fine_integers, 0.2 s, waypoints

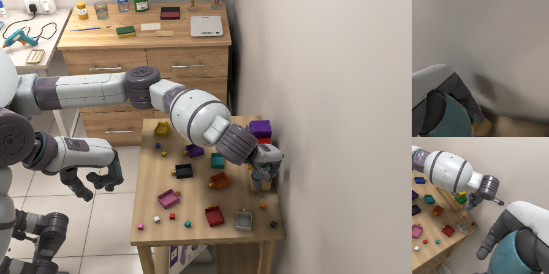R 545 -315 1208, 0 0 -100, 91 42 0, 11, tips 21 35 153, 23 80 154, 9 54 92. L 947 -72 922, -1 3 -100, -76 -65 -1, 11, tips 21 -36 153, 23 -80 155, 9 -54 93. Base. Camera 744 -831 1834, 3 72 -69, 100 -5 -1
54501,-31542,120845,-16945,-26446,-74,1135,2141,3540,15307,2330,8031,15430,890,5400,9248,94668,-7161,92238,-28302,13106,393,1078,2144,-3602,15282,2300,-8049,15522,891,-5392,9311,0,0,0

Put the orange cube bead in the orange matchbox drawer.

54494,-31513,120824,-16939,-26445,-84,1171,2154,3501,15307,2324,8050,15430,889,5401,9218,95070,-7731,87337,-29381,11041,12,1101,2162,-3613,15283,2289,-8034,15521,889,-5393,9322,-10,12,1
